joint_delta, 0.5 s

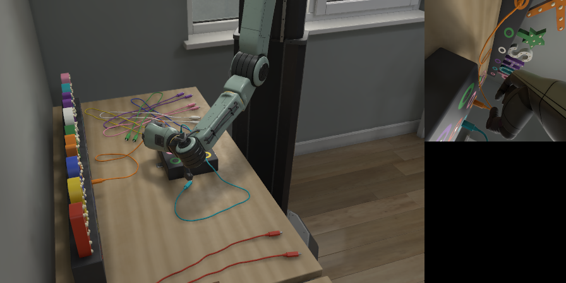R joints 20 5 66 -72 -108 34, 243 -288 106, -96 -16 -25, 15 -99 4, 10, tips 22 36 129, 23 77 130, 8 52 90, -13 49 80. Torso joints 790. Base. Camera 1377 190 840, -81 -22 -53, -26 97 -1

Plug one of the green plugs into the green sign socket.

R514458655492496420501t499499500i500500500m500500500r500500500 B500500500
